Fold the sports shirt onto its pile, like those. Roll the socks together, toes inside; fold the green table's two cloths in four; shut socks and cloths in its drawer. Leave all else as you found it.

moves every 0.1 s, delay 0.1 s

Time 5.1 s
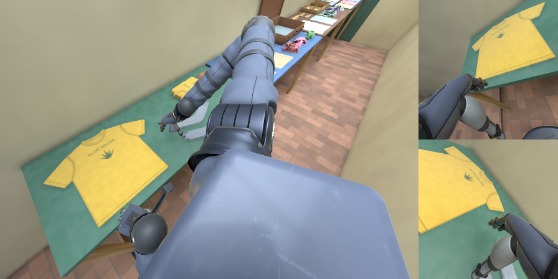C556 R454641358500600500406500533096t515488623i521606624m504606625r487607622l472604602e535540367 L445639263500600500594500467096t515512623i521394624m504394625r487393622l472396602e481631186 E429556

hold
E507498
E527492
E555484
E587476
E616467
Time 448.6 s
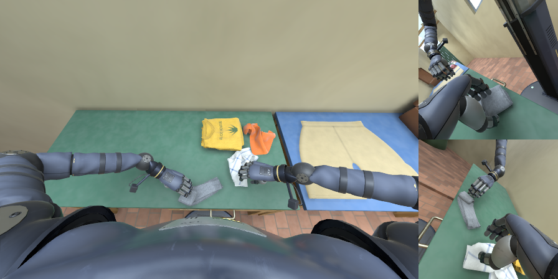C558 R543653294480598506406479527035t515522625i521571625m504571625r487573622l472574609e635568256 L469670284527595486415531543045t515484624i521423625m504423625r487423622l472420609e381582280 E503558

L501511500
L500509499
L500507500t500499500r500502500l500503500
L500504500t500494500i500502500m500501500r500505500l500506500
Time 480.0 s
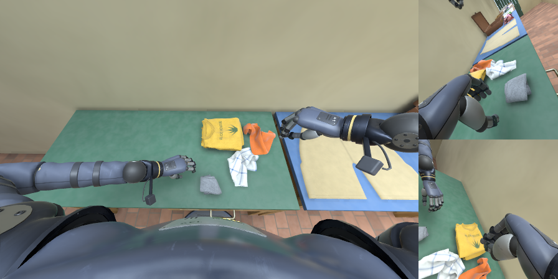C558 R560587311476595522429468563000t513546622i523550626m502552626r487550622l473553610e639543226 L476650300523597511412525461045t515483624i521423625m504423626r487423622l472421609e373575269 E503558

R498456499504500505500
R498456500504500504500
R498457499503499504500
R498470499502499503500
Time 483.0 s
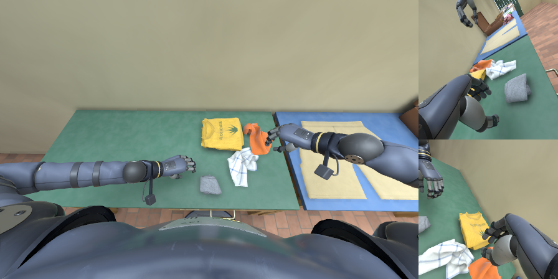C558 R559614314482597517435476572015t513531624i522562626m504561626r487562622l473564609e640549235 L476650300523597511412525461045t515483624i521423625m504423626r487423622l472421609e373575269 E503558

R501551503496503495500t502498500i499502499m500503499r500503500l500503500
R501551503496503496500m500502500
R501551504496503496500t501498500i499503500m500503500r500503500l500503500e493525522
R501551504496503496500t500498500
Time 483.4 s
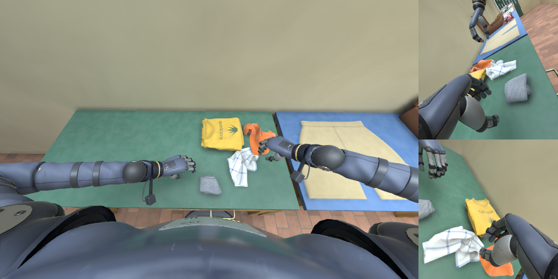C558 R560636315489599511437484576020t515529624i521564625m504564625r487565622l473567609e639560244 L476650300523597511412525461045t515483624i521423625m504423626r487423622l472421609e373575269 E503558

R500551504496503496500t500497500i500503500m500503500r500503500l500503500
R500552503496503496500
R501549504497503496500
R501537503498502497500
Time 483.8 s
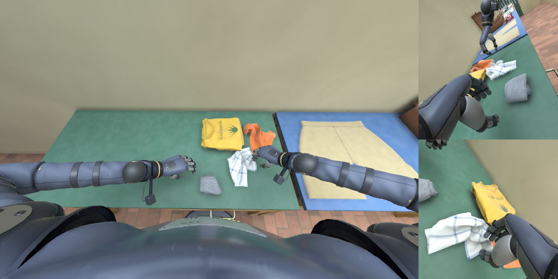C558 R560658316495600505439493579025t515527624i521567625m504567625r487568622l473570609e635572252 L476650300523597511412525461045t515483624i521423625m504423626r487423622l472421609e373575269 E503558

R500526502499501498500
R500520502
R500519501
R500519502499500499500
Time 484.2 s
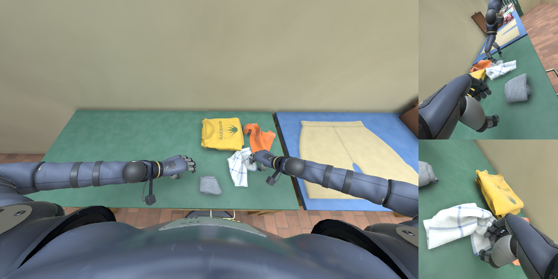C558 R561670317497600504440495580026t515526624i521567625m504567625r487568622l473570609e631580255 L476650300523597511412525461045t515483624i521423625m504423626r487423622l472421609e373575269 E503558

R500519502
R500514502
R500508500
R500504500
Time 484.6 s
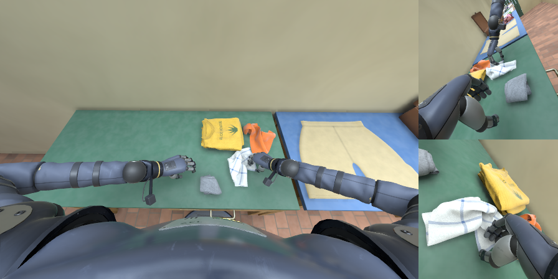C558 R561677318498600503440497580026t515526624i521567625m504567625r487568622l473570609e629584256 L476650300523597511412525461045t515483624i521423625m504423626r487423622l472421609e373575269 E503558

R500504500
hold
hold
Rt501504500i500499500m500499500r500494500l500494500
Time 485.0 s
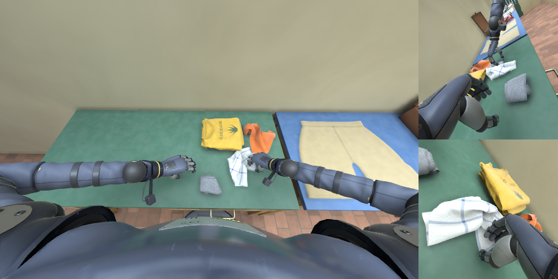C558 R561677318498600503440497580026t515526624i521567625m504567625r487568622l473570609e628585257 L476650300523597511412526461045t515483624i521423625m504423626r487423622l472421609e373575270 E503558

Rt501511498i500496499m500498499
Rt502517496i500492498m500496499
Rt502517495i500492498m500496499l500498500
Rt501508497i500495499r500498500l500498500
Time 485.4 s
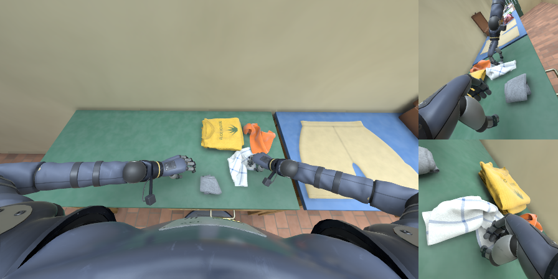C558 R561678318498600503440497580011t516538622i521562624m504565624r487562622l473564609e628585256 L476650300523597511412526461045t515483624i521423625m504423626r487423622l472421609e373575270 E503558

R500501499t500500501i500499500r500498500l500498500
Rt498485504i500507502m500503501r500504500l500505500
Ri500508502m500504502
Rt499489503i500507502m500502502r500503500l500503500
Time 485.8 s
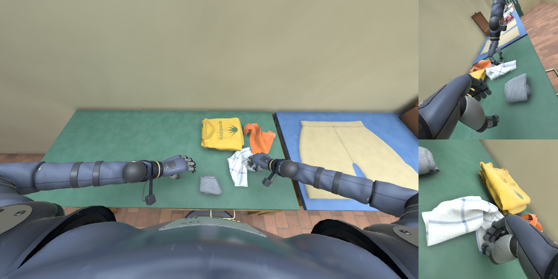C558 R560678318498600503440496580010t516538622i521561624m504564624r487563622l473565609e628586256 L476649300523597511412525461045t515483624i521423625m504423626r487423622l472421609e373575270 E503558

Rt499491503i500504502
Rt500497501i500501500r500495500l500495500
Rt501507498i500494498m500498499l500495500
Rt502515495i500489497m500495498r500495500l500495500
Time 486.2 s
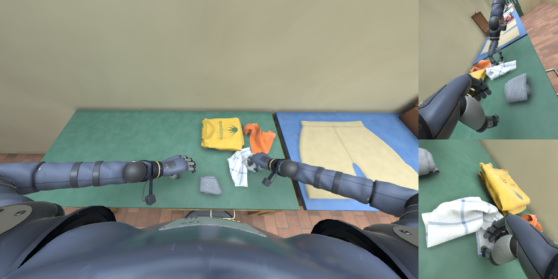C558 R560677318498600503440496580015t515535623i521565625m504564625r487563622l472565609e628585256 L476650300523597511412526461045t515483624i521423625m504423626r487423622l472421609e373575269 E503558

hold
Rt501512496i500494498
Ri500496499m500497500r500499500l500499500
Rt498488505i500503502m500500502r500501500l500501500
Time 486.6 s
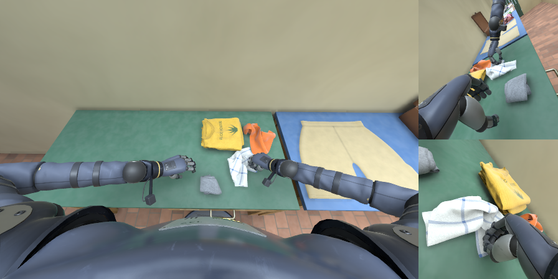C558 R560678318498600503440496580000t516547619i521557623m504560623r487559622l472561609e628585256 L476650300523597511412525461045t515483624i521423625m504423626r487423622l472421609e373575269 E503558

Rt499491503i500503501m500502501r500499500l500498500
Rt500500501i500498500m500499500r500498500l500497500
Rt500493502i500502501m500500501r500501500l500501500
Rt500496502i500502501m500501501r500498500l500499500
